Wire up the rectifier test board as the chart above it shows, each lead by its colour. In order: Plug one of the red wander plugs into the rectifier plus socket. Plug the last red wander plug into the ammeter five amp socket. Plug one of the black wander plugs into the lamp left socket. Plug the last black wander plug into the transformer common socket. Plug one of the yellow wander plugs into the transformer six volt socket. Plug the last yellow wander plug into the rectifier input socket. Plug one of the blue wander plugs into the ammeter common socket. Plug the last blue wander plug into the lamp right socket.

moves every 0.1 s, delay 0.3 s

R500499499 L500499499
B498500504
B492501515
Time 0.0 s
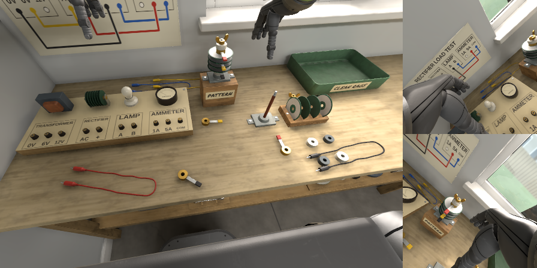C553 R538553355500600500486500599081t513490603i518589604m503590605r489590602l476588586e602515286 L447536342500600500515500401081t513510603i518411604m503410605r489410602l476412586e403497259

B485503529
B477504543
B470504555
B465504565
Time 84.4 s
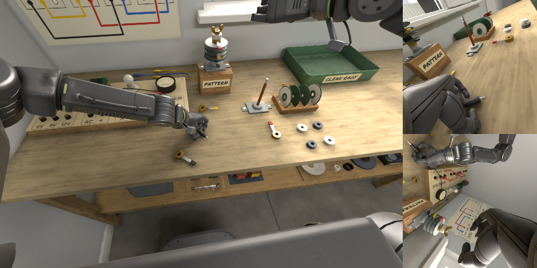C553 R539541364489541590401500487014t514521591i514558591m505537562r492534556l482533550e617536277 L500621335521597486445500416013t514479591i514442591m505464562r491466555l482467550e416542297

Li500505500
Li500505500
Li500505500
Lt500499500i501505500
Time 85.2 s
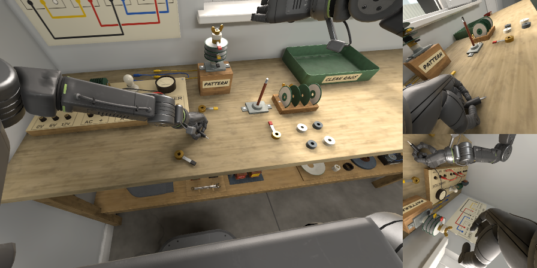C553 R539541364489541590401500487014t514521591i514558591m505537562r492534556l482533550e617536277 L500621335521597486445500416004t515473591i516451592m505464562r491466555l482467550e416542297

Lt502482488i504518486m500500497
Li503517487r500500498l501500498
Lt502481489i503519487m500500497r500500498l501500498
Lr500500498
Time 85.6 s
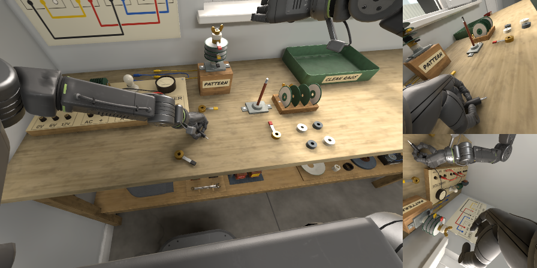C553 R539541364489541590401500487014t514521591i514558591m505537562r492534556l482533550e617536277 L500621335521597486445500416002t515472590i517452591m505464560r491466554l482467548e416542297

L499498498m500500497r500500498l500500498
L499495498t502481488r500500498l500500498
L499489499
L500482499m500500498r500499498l500499498
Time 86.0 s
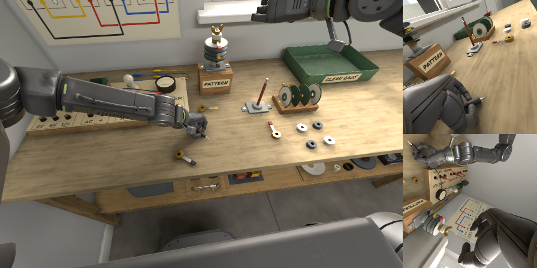C553 R539541364489541590401500487014t514521591i514558591m505537562r492534556l482533550e617536277 L500621335521597486445500416001t515472590i515452592m505464557r492467551l482467546e416542297

L500476499e503478497
L499470499e502473495
L499471498m500499498r500499498l500499499e502473494
L499479498
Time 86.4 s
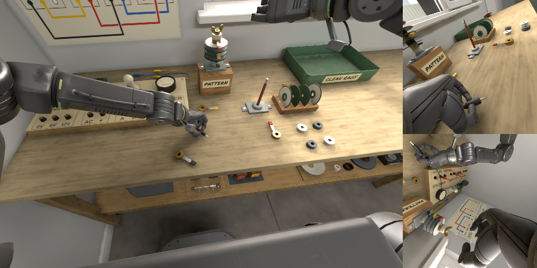C553 R539541364489541590401500487014t514521591i514558591m505537562r492534556l482533550e617536277 L500616335521597486445500416001t515472590i515452592m505464555r492466549l482466544e416538296

hold
L500496499
hold
hold
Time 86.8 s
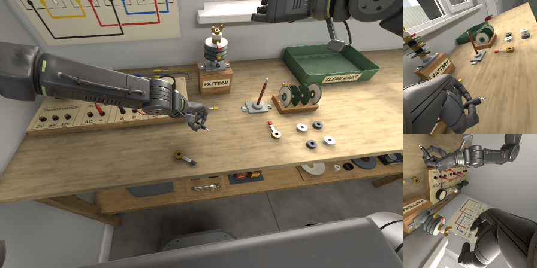C553 R539541364489541590401500487014t514521591i514558591m505537562r492534556l482533550e617536277 L499609335521597486445500416002t515472590i515452592m505463553r492465547l482465543e416531295

L498476499
L497453500i505519485r500499499
L496434500504501504500
L496428499507502508500e500455479
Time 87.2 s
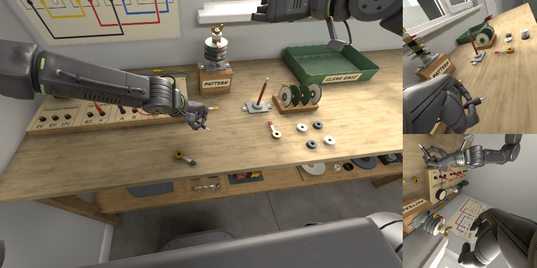C553 R539541364489541590401500487014t514521591i514558591m505537562r492534556l482533550e617536277 L500607335521597486445500416002t515472590i515452592m505463553r492465547l482465543e416530294

L495427500510503511500e502456477
L494427501511504512500e503460477
L492428502512504513500e503465477
L490428503512504513500e503469477
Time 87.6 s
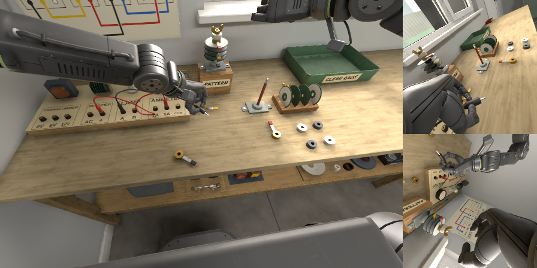C553 R539541364489541591401500487014t514521591i514558591m505537562r492534556l482533550e617536277 L498585336515599492444501417002t515472590i515452592m505463553r492464547l482465543e416516288

L489429503512503513500e503472478
L488429503512503513500e504475479
L488429503512503513500e506477481
L488429504512504513500e507479482
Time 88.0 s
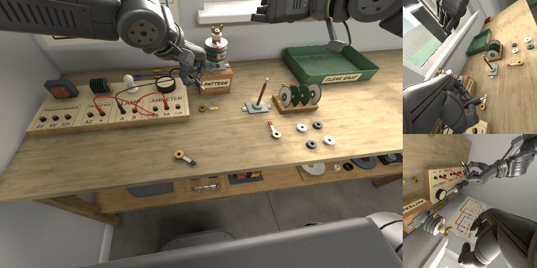C553 R539541364489541590401500487014t514521591i514558591m505537562r492534556l482533550e617536277 L495561337500600505440504420002t515472590i515452592m505463553r492464547l482465543e416505279

L489429503511504513500e510480483
L490433502511503513500e512482485
L494451500508502509500e510487490
L496473500e506494495
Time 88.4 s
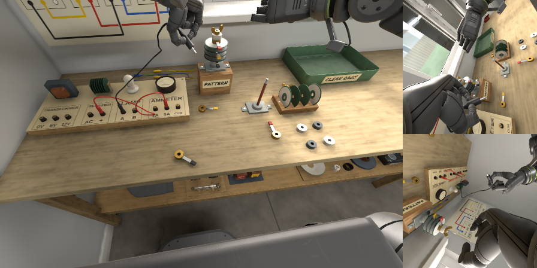C553 R539541364489541591401500487014t514521591i514558591m505537562r492534556l482533550e617536277 L491538340486597519436506423002t515472590i515452592m505463553r492464547l482465543e418497273

hold
hold
hold
hold
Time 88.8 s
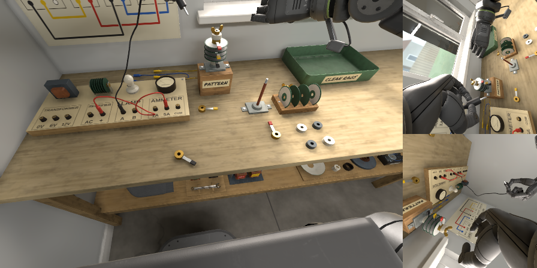C553 R539541364489541590401500487014t514521591i514558591m505537562r492534556l482533550e617536277 L489526340479594526434506425002t515472590i515452592m505463553r492464547l482465543e420494270

hold
hold
B500500502
B501499509
B504499522
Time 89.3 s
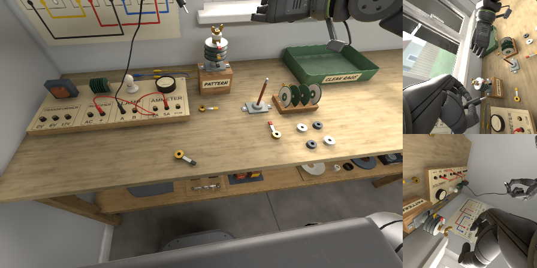C553 R539541364489541590401500487014t514521591i514558591m505537562r492534556l482533550e617536277 L489525340479594526434506425002t515472590i515452592m505463553r492464547l482465543e420494270

B507498536
B509497549
B510496559
B512496568
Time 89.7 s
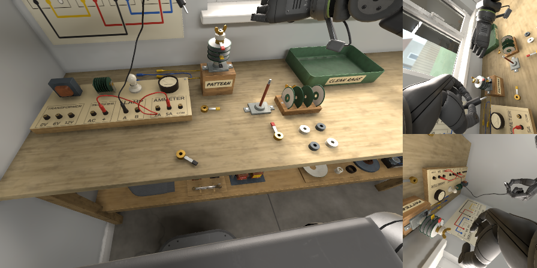C553 R539541364489541591401500487014t514521591i514558591m505537562r492534556l482533550e616536280 L489525340479594526434506425002t515472590i515452592m505463553r492464547l482465543e419494270

B513496574
B513496577
B513496576
B513496573
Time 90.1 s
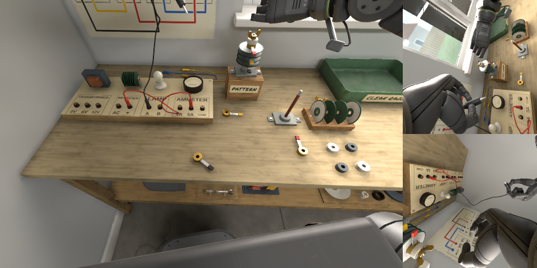C553 R539541364489541590401500487014t514521591i514558591m505537562r492534556l482533550e615536281 L489526340479594526434506425002t515472590i515452592m505463553r492464547l482465543e419494269

B512496568
B511496560
B509497550
B507498538
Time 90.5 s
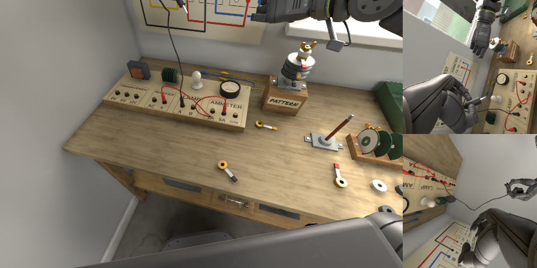C553 R539541364489541590401500487014t514521591i514558591m505537562r492534556l482533550e616536280 L489526340479594526434506425002t515472590i515452592m505463553r492464547l482465543e419494269

B504499524
B501499510
hold
hold
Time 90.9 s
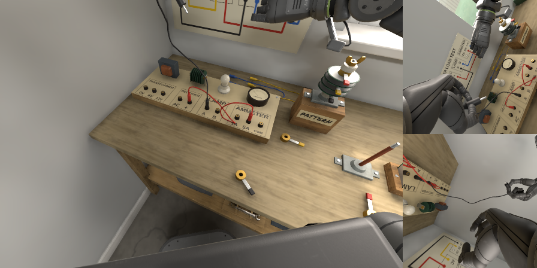C553 R539541364489541590401500487014t514521591i514558591m505537562r492534556l482533550e617536277 L489526340479594526434506425002t515472590i515452592m505463553r492464547l482465543e420494269

hold
hold
hold
hold
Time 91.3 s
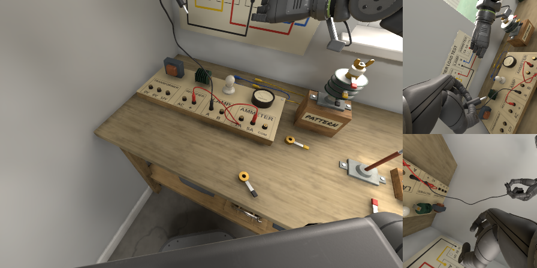C553 R539541364489541591401500487014t514521591i514558591m505537562r492534556l482533550e617536277 L489525340479594526434506425002t515472590i515452592m505463553r492464547l482465543e420494270

hold
hold
L477503508503500504500
L455508518507501508500
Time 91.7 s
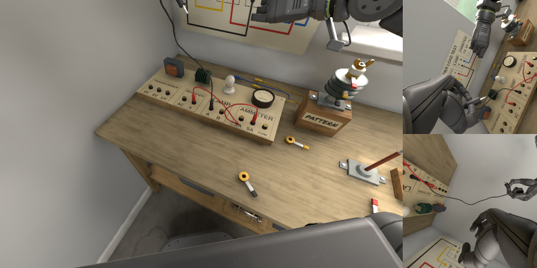C553 R539541364489541590401500487014t514521591i514558591m505537562r492534556l482533550e617536277 L489526340479594526434506425002t515472590i515452592m505463553r492464547l482465543e421494270

L440517528509501511500i505520484e471514497
L439524533510501512500e473516500
L445533537510501512500e479517504
L452540539511501512500e483519509
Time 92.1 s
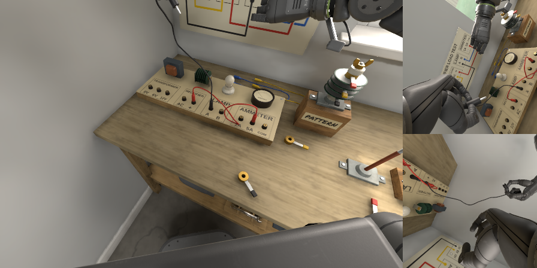C553 R539541364489541590401500487014t514521591i514558591m505537562r492534556l482533550e617536277 L480527344474592530433505426002t515472590i515452592m505463553r492464547l482465543e414496270

L458547540511502513500e488520513
L463551540511501513500e493521517
L468556540511501513500e498523521
L473559539511501512500
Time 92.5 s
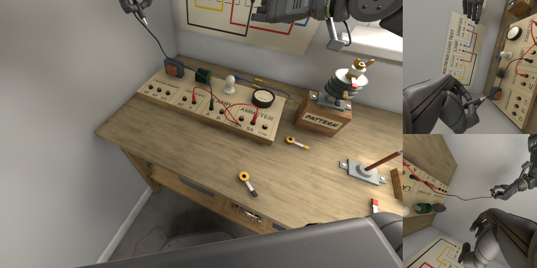C553 R539541364489541590401500487014t514521591i514558591m505537562r492534556l482533550e617536277 L463538357463583540432505427002t515472590i515452592m505463553r492464547l482465543e408502272

L479562538511502512500e499539530
L483565536511502512500e499547533
L487568534511502513500
L490570532511502513500
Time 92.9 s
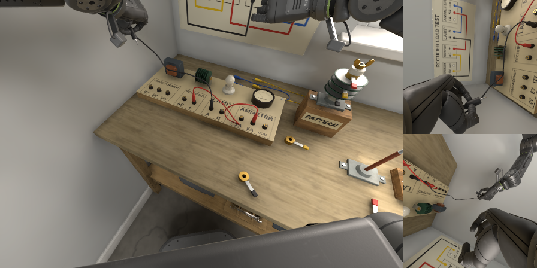C553 R539541364489541590401500487014t514521591i514558591m505537562r492534556l482533550e618536277 L452556371452572550431504428002t515472591i515452592m505463553r492464547l482465543e408511279

L494571529511501512500
L498571525511501511500e515558528
L500565519508501508500e516550522
L502554514
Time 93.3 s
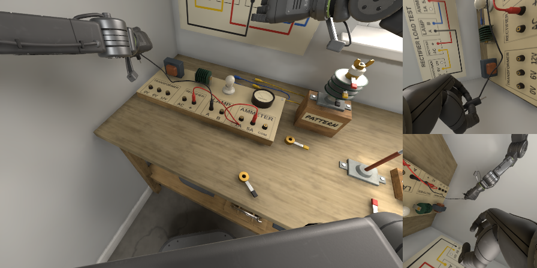C553 R539541364489541590401500487014t514521591i514558591m505537562r492534556l482533550e618536277 L447578383443558559429501430002t515472591i515452592m505463553r492464547l482465543e409528290

L503535507
L502517503
hold
hold
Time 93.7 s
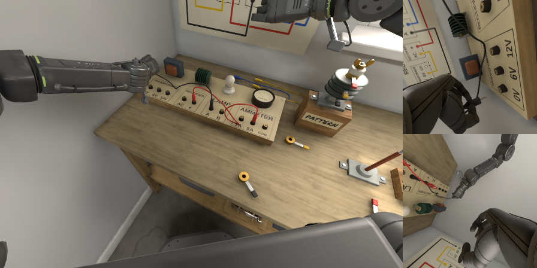C553 R539541364489541590401500487014t514521591i514558591m505537562r492534556l482533550e618536276 L447598390439548563428500431002t515472591i515452592m505463553r492464547l482465543e413542296

hold
hold
L499502499
L498504499
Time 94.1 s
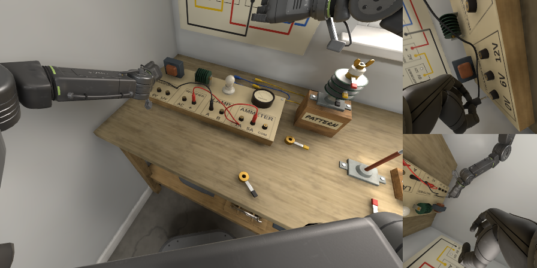C553 R539541364489541590401500487014t514521591i514558591m505537562r492534556l482533550e618536276 L447601391439548564428501431002t515472591i515452592m505463553r492464547l482465543e414544296

L498506499499500500500
L498506499
L499507498
L499507498
L499507499
